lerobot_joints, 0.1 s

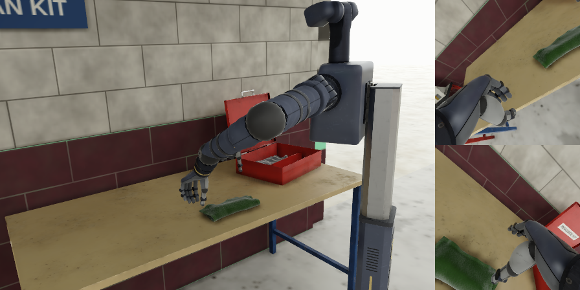R joints 59 11 -90 103 13 -108 105, 496 1 211, 19 -7 -98, 91 -37 20, 96, tips 15 -12 123, 21 106 124, 4 106 126, -13 107 122, -28 104 102. L joints 49 88 -79 116 62 -28 18, 431 372 195, -1 1 -100, -92 39 1, 24, tips 15 -27 124, 21 -66 125, 4 -66 125, -12 -67 121, -28 -69 109. Torso joints 873. Base. Camera -227 1323 697, 50 -83 -25, -86 -50 -4
{"right_j1.pos": 59.3, "right_j2.pos": 11.4, "right_j3.pos": -90.0, "right_j4.pos": 103.5, "right_j5.pos": 12.9, "right_j6.pos": -108.2, "right_j7.pos": 105.4, "right_grip.pos": 100, "right_thumb_x.pos": 14.7, "right_thumb_y.pos": -12.0, "right_thumb_z.pos": 122.8, "right_index_x.pos": 20.9, "right_index_y.pos": 105.9, "right_index_z.pos": 124.1, "right_middle_x.pos": 3.7, "right_middle_y.pos": 105.8, "right_middle_z.pos": 125.5, "right_ring_x.pos": -12.7, "right_ring_y.pos": 106.7, "right_ring_z.pos": 121.6, "right_little_x.pos": -27.7, "right_little_y.pos": 104.2, "right_little_z.pos": 102.3, "left_j1.pos": 48.9, "left_j2.pos": 87.6, "left_j3.pos": -79.4, "left_j4.pos": 115.8, "left_j5.pos": 62.2, "left_j6.pos": -27.9, "left_j7.pos": 17.8, "left_grip.pos": 25, "left_thumb_x.pos": 15.0, "left_thumb_y.pos": -27.3, "left_thumb_z.pos": 124.3, "left_index_x.pos": 20.8, "left_index_y.pos": -66.4, "left_index_z.pos": 125.1, "left_middle_x.pos": 3.9, "left_middle_y.pos": -66.1, "left_middle_z.pos": 125.2, "left_ring_x.pos": -12.5, "left_ring_y.pos": -66.9, "left_ring_z.pos": 121.5, "left_little_x.pos": -27.8, "left_little_y.pos": -68.8, "left_little_z.pos": 108.8, "t1.pos": 872.8, "forward.pos": 0.0, "left.pos": 0.0, "turn_left.pos": 0.0}

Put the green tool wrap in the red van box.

{"right_j1.pos": 56.4, "right_j2.pos": 7.1, "right_j3.pos": -89.6, "right_j4.pos": 95.4, "right_j5.pos": 14.7, "right_j6.pos": -105.1, "right_j7.pos": 107.2, "right_grip.pos": 100, "right_thumb_x.pos": 14.8, "right_thumb_y.pos": -12.0, "right_thumb_z.pos": 122.9, "right_index_x.pos": 20.8, "right_index_y.pos": 106.3, "right_index_z.pos": 124.0, "right_middle_x.pos": 3.8, "right_middle_y.pos": 106.0, "right_middle_z.pos": 125.5, "right_ring_x.pos": -12.7, "right_ring_y.pos": 107.3, "right_ring_z.pos": 121.1, "right_little_x.pos": -27.6, "right_little_y.pos": 104.4, "right_little_z.pos": 102.4, "left_j1.pos": 49.0, "left_j2.pos": 87.7, "left_j3.pos": -79.3, "left_j4.pos": 116.0, "left_j5.pos": 62.4, "left_j6.pos": -28.1, "left_j7.pos": 17.6, "left_grip.pos": 25, "left_thumb_x.pos": 15.0, "left_thumb_y.pos": -27.1, "left_thumb_z.pos": 124.3, "left_index_x.pos": 20.8, "left_index_y.pos": -66.6, "left_index_z.pos": 125.1, "left_middle_x.pos": 3.9, "left_middle_y.pos": -65.9, "left_middle_z.pos": 125.3, "left_ring_x.pos": -12.5, "left_ring_y.pos": -66.9, "left_ring_z.pos": 121.4, "left_little_x.pos": -27.9, "left_little_y.pos": -69.0, "left_little_z.pos": 108.9, "t1.pos": 871.2, "forward.pos": 0.0, "left.pos": 0.0, "turn_left.pos": 0.0}
